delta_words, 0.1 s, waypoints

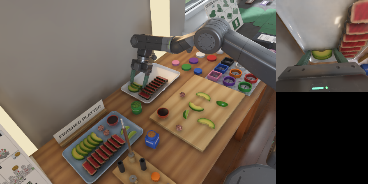R -82 670 819, -31 88 -35, 75 0 -66, 79. Base. Camera 693, -8 67 74, 99 12 0

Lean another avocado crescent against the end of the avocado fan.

R right 1 tipaway 0 close 1 B501500500
